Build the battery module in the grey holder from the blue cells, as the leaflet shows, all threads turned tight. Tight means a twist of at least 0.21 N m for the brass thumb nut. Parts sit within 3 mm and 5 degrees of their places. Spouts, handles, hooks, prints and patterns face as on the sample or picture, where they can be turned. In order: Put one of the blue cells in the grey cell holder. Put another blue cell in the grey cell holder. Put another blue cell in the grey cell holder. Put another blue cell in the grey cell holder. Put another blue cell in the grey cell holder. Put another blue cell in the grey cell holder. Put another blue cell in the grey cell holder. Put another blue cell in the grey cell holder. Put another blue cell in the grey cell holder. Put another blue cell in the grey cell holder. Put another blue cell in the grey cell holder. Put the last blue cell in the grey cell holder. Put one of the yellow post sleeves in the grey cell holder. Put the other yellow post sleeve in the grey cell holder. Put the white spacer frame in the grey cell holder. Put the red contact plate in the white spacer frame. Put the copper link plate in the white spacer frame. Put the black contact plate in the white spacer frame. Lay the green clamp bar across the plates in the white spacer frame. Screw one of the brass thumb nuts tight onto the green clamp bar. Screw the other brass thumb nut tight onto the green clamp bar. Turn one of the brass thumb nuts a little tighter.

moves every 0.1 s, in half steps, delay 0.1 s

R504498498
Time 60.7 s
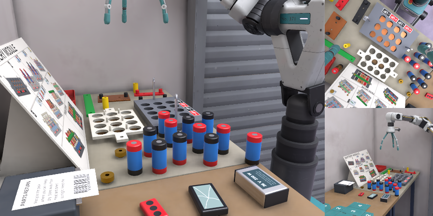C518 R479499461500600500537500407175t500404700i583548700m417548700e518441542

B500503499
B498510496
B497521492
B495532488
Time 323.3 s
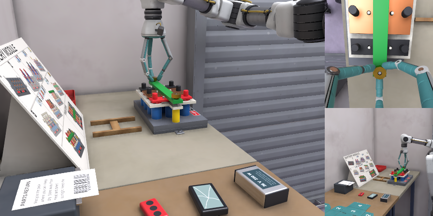C518 R493550497500600501404500527020t500486698i516504699m485511699e574495535

Ri471501490m519481491
R502496499500510500500t501513495i471504490m516479491
Rt501512496i471505491m515478492
Rt501512496i472505492m514477492
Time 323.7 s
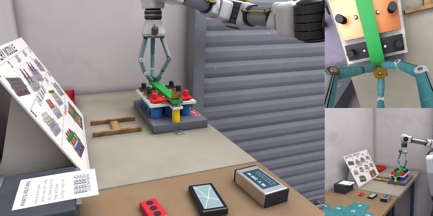C518 R493550497500600500409500542019t500486698i516503699m486513698e574495535

hold
R502496499500506500500t501512496i472504491m515476491
R502496499500538500500
R502496499500570500500t501512496m514476491
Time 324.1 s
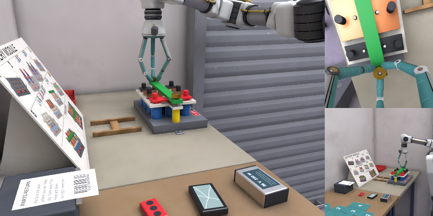C518 R493550496500600500411500545019t500486698i515503699m485512699e574495535

R502496499500566500500
R503496501500542500500
hold
Rt501513496m516476490
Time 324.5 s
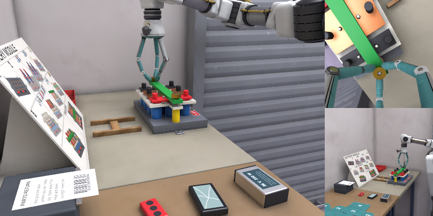C518 R492550496500600500429500570020t500486698i515504699m484511699e574495535

hold
Rt501513496i472504491m516475490
R504496500501514502500
R504496500501540502500t501513496i473504492m515476491
R504496500500550500500
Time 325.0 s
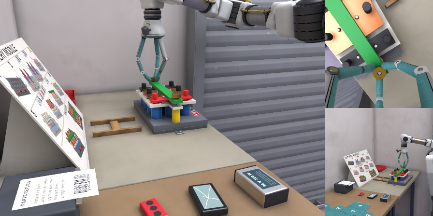C518 R492550496500600500431500572020t500486698i515504699m484511699e574495535

R504496500500540500500
Rt501512496i474504492m514477491
R504496500t501511496
Rt501511496i475504492
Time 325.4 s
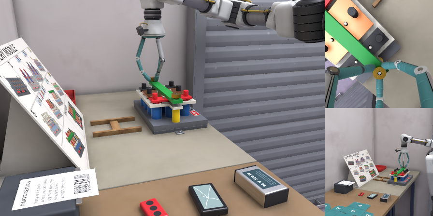C518 R492550496500600500448500586020t500486698i515504699m484511699e574494535

Rt501512496i474504492
Rt501509497i484497495m511482494
Rt500503499i493501498m504494498
R504494500t500499500i500501500m499500500
Rt500499500i500502500m498501500
R504492498t500498500i500502500m498501500
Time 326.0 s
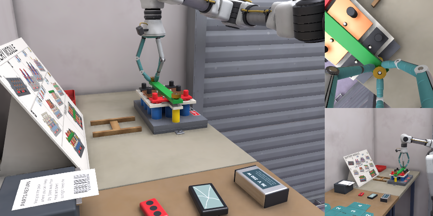C518 R492550496500600500449500586023t500484698i518503699m484512699e574494535

R502484499t500498500i501502500m498501500
R504470498t500498500i501503500m498501500
R506446499t500491501i507508500m493503501
R511424499t500485501i511511500m488505501
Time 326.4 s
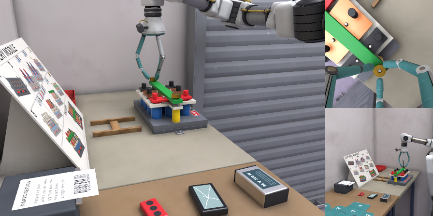C518 R492547497500600500449500586028t500481699i519506699m481513699e574494535

R517406502t500481500i514512500m484507500
R525402505t500481500i514511500m483508500
R525420505t500486500i511508500m488506500
R520444503m494503500
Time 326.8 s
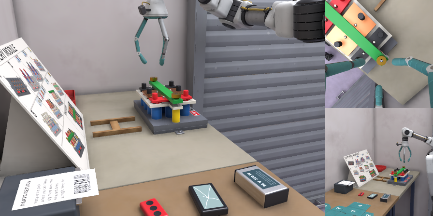C518 R495532497500600500449500586071t500458699i535520699m463522700e572494535

R515464503m499501500
R513470503
R513470503
R512470501
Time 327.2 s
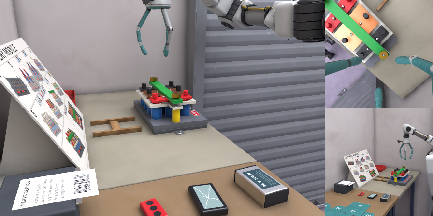C518 R497526498500600500449500586080t500454699i540523699m460523700e572494534

R513470500e516464501
R513470500e522454502
R512468501e522456502
R509474500e513466500
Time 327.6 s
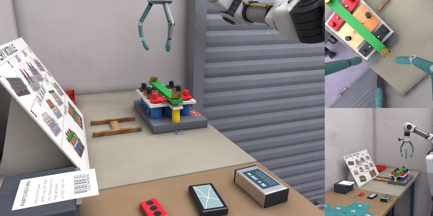C518 R499522499500600500449500586080t500454699i540523699m460524700e573490535

Re507486501
hold
hold
hold
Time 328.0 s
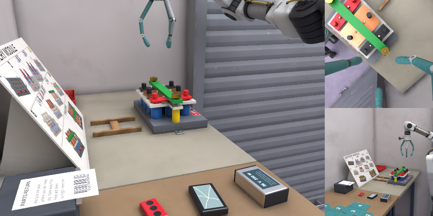C518 R500519499500600500449500586080t500454699i540523699m460524700e575486535

R503498496
hold
hold
hold
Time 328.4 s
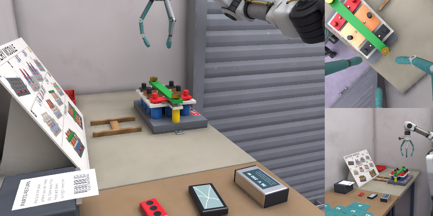C518 R500520499500600500449500586080t500454699i540523699m460524700e575486535

hold
hold
hold
hold
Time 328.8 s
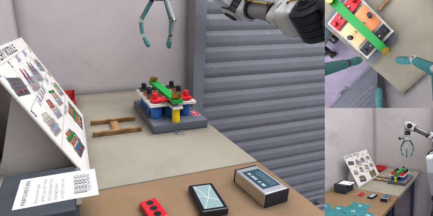C518 R500520499500600500449500586080t500454699i540523699m460524700e575486535

done
